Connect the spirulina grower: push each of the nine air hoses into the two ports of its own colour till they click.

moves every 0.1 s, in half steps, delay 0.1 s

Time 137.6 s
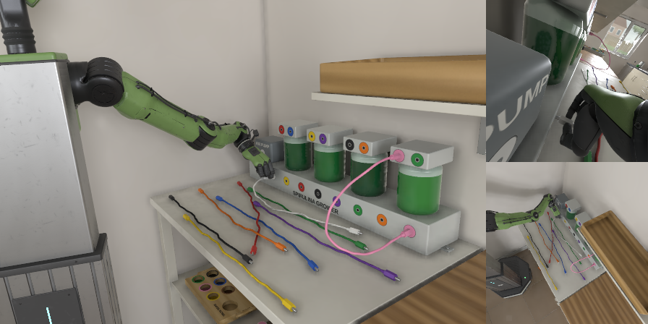C517 R511621582524597504550491414001t516534607i518557609m507544563r490543556e455563537

R515494511505500503500i506475478
R515496514506500501500
R515496514506500501500
R517498515506500501500
R519498516506498501500t507524483i506475480
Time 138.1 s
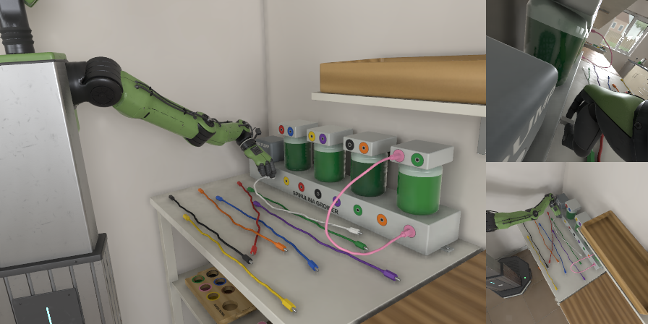C517 R512620583522597507549495413001t513535606i518558609m507544563r490543556e455560539

hold
R510496511
hold
hold
R501498503498500499500
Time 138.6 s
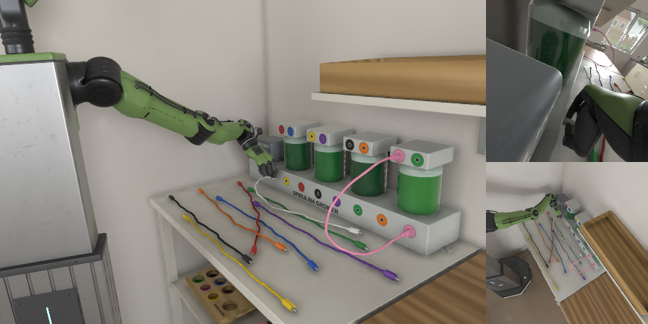C517 R513620584522597508549496413001t512535606i518558609m507544563r490543556e455559540

R493498496494500499500
R491498492492498498500
R488498493
R488496493
hold
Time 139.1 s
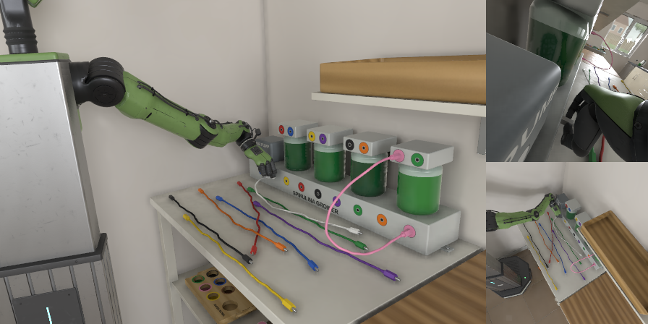C517 R513621583523597505550493414001t516535606i519558609m507544563r490543556e455561538

R495498497
R497498498t503519488i504481486
Rt501507496i501492496
Rt500499500i500501500
Rt500498500i500502500
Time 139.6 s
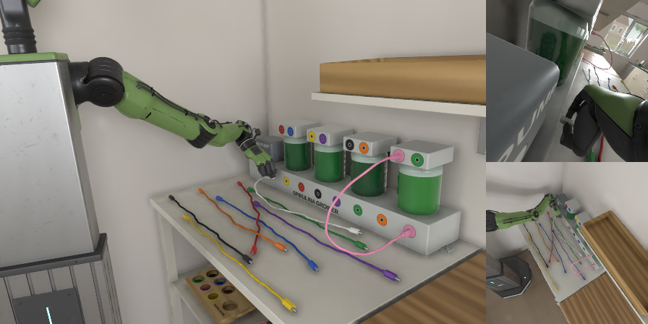C517 R512620583523597505550493414001t516534607i518558610m507544563r490543556e455561538

Rt500496500i500503500
Rt500495501i500504500
Rt500493501i499509499m500499505r500498504
Rt501496500i499507499m500500506r500497506
Rt501498499i499504499m500500506r500498507
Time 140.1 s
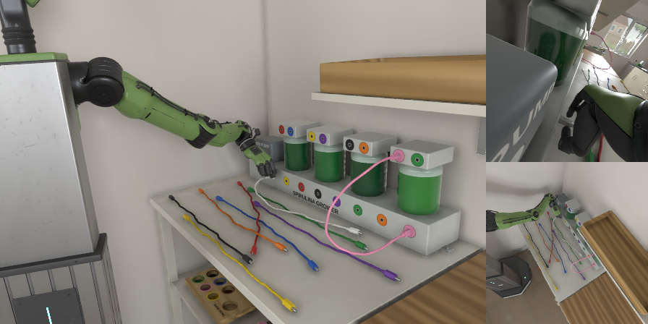C517 R512620583523597505550492414012t516527607i518565609m507544566r490542558e455561538

Rm500500506r500499506
R500496500i500500499
R496488500498500499500m500500503r500500503
R489478498497500498500m500500502
R484468495490492497500r500500501
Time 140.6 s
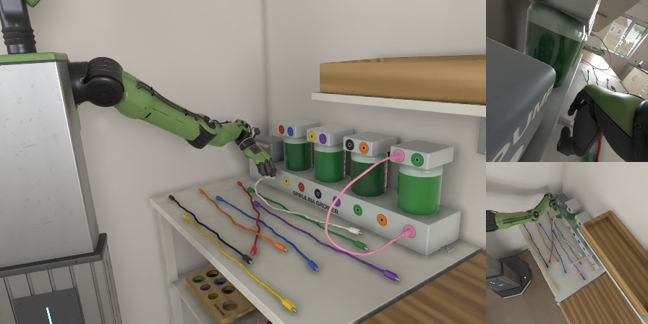C517 R512619583524597504550491414014t517526606i517567608m507544573r490540566e455561538

R481462493488482497500
R492468493486466496500
R507474500484454495500
R520464505483446493500
R523450511483442490500
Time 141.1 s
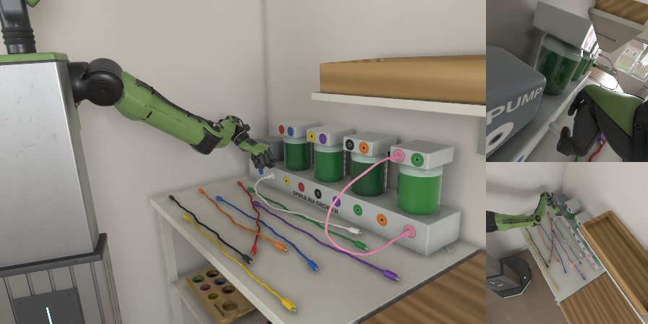C517 R510610582527596499571480432014t517526606i517567608m507544574r490540566e460564529

R513450513479440488500
R497456512477440489500
R483464513474442489500
R474472513471442490500
R464478509469444489500
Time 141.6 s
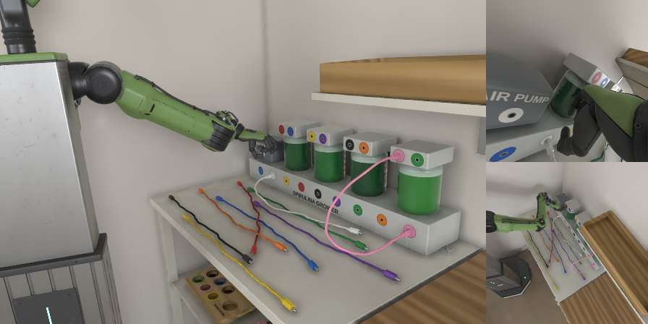C517 R511599585538593497591462485014t517526606i517567608m507544574r490540566e470560517

R457480507469444489500
R449482507469444489500
R444486504469446489500
R442490501469448489500
R441494498469452489500
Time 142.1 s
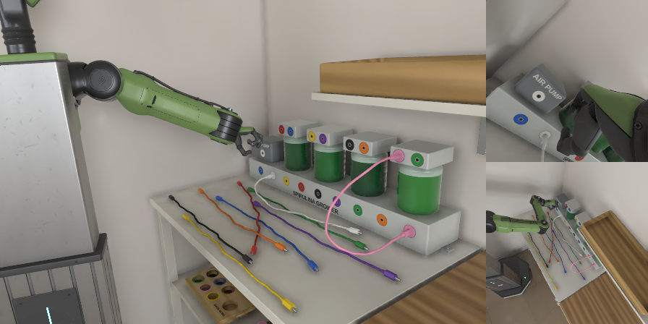C517 R499594586550586494580457542014t517526606i517567608m507544574r490540566e477553508

R449496496476460490500
R461498496482470492500
R478500498490484497500
hold
R499500502500500500500
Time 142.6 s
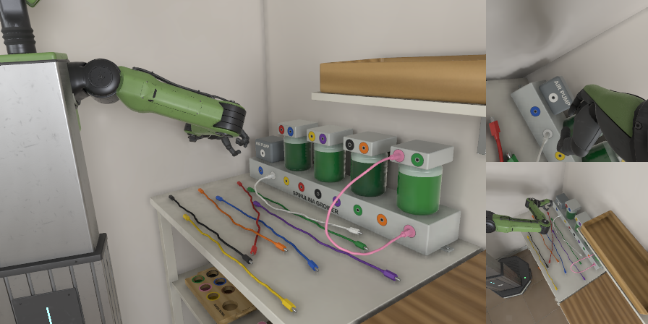C517 R489592585558581494561462569014t517526606i517567608m507544574r490540566e480548505

hold
R500500500
B500500494
B500500483
B500500470
B500500458
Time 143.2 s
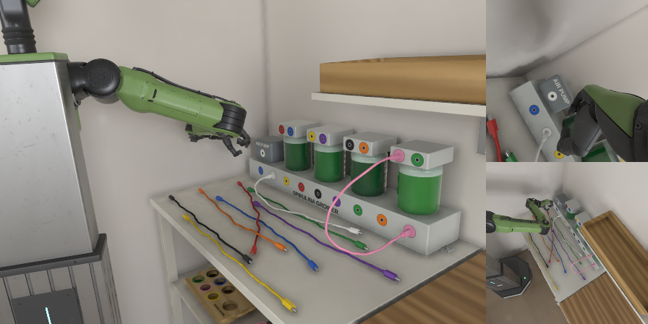C517 R492592583558581493562462568014t517526606i517567608m507544574r490540566e481548503

R502500496 B500500448
B500500439
R501500498 B500500432
B500500427
R501500498500502500500 B500500423
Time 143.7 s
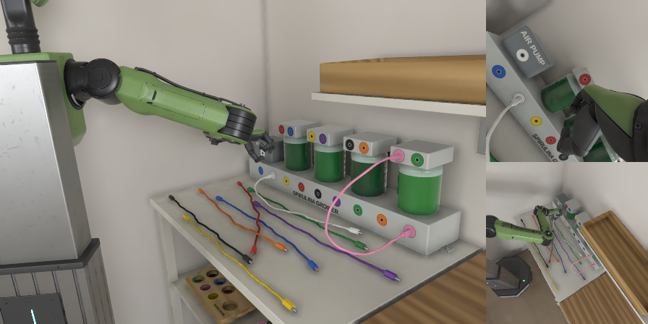C517 R514593555555581482575461554014t517526606i517567608m507544574r490540566e487548479

B500500421
B500500421
B500500424
B500500428
B500500434
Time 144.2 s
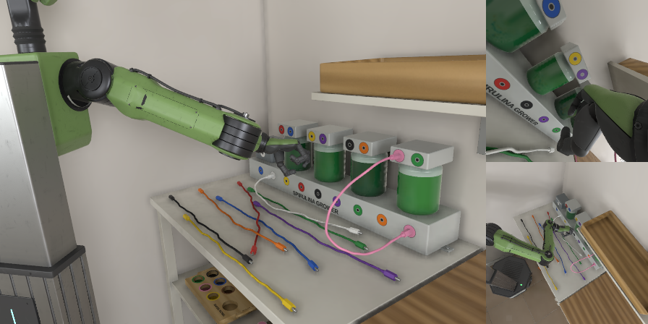C517 R534593509547581467587462530014t517526606i517567608m507544574r490540566e487548444

B500500442
R498498502 B500500451
B500500462
B500500473
B500500486
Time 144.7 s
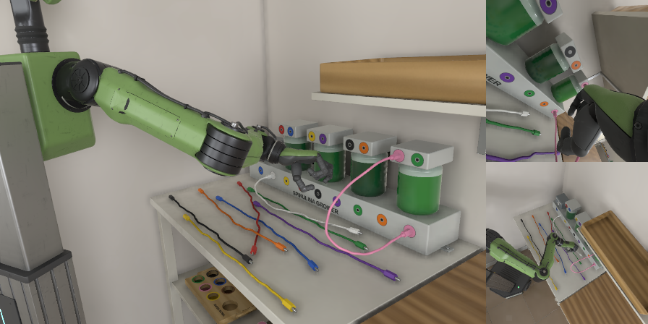C517 R541593474540582458592462512014t517526606i517567608m507544574r490540566e481548420

R499498504500498500500
hold
R500500502
hold
hold
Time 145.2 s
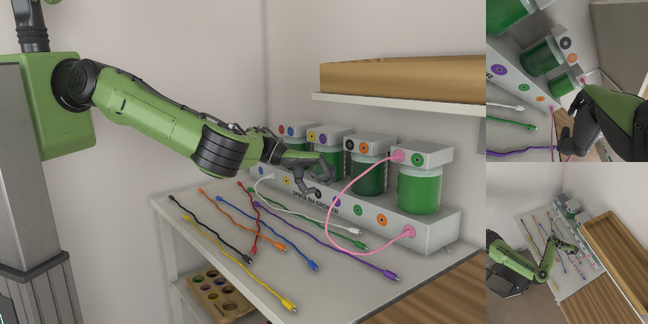C517 R541592471539582457592462511014t517526606i517567608m507544574r490540566e480548417

hold
R500504500
R500518500e500518500
R498534500e500536500
R498546502e500548500
R500548502e500548500
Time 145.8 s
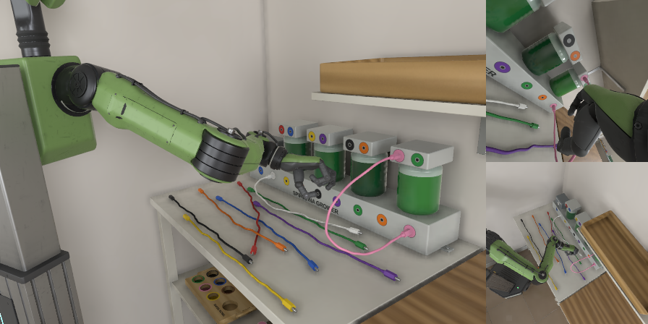C517 R541596470539582457592462510014t517526606i517567608m507544574r490540566e480552417

R500542502e500546502
R500528502e500532502
hold
hold
R498498498
